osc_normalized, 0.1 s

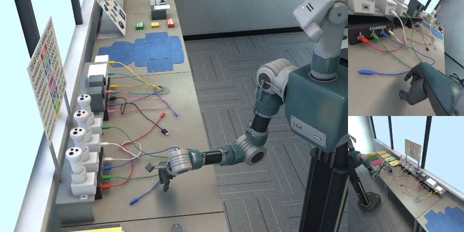R 405 -369 46, 13 -4 -99, -32 -95 0, 16, tips 15 25 124, 16 69 125, 6 44 74, -9 40 66, -22 39 59. Base. Camera 995 636 1168, -45 -69 -57, -82 57 -5

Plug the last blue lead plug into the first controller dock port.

[0.000, 0.000, 0.000, 0.000, 0.000, 0.000, 0.66, 0.000, 0.000, 0.000, 0.000, 0.000, 0.000, 0.000, 0.000, 0.000, 0.000, 0.000, 0.000, 0.000, 0.000, 0.000, 0.000, 0.000, 0.000]
